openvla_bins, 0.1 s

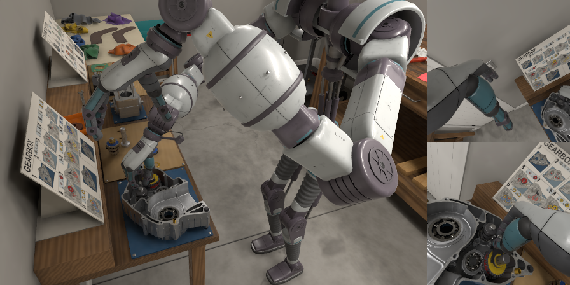R -253 140 1105, -5 81 59, -78 33 -52, 3, tips 22 42 153, 24 74 155, 9 55 79. L -167 -44 659, -3 79 62, 94 -19 29, 119, tips 22 14 152, 30 -130 154, 6 -130 154. Base. Camera 895, 3 -79 -61

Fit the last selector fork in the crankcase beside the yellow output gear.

128 128 128 128 128 128 7 128 128 128 128 128 128 128 128 128 128 128 128 128 128 128 255 128 128 128 128 128 128 128 128 128 128 128 128
